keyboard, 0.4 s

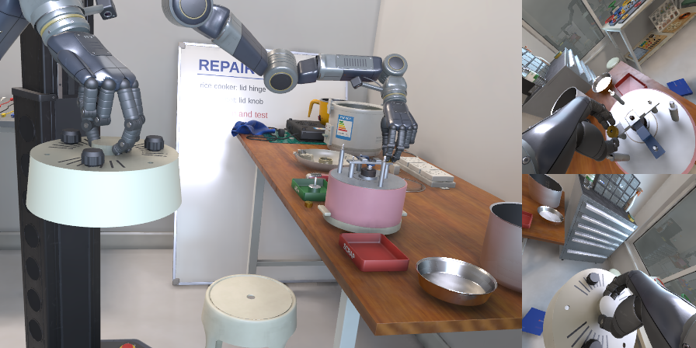R -189 154 632, 0 100 0, 89 0 -45, 32, tips 14 23 124, 24 70 125, 6 71 125, -10 43 56, -22 42 51. L 354 273 1222, 0 100 0, -9 0 100, 22, tips 15 -28 124, 23 -65 125, 6 -65 125, -10 -41 66, -21 -39 59. Base. Camera 460, 2 28 96, 100 -9 0

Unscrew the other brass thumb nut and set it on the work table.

R> x15 L> x20 thumb 1 -7 -1 index 0 3 -1 middle 0 4 -1
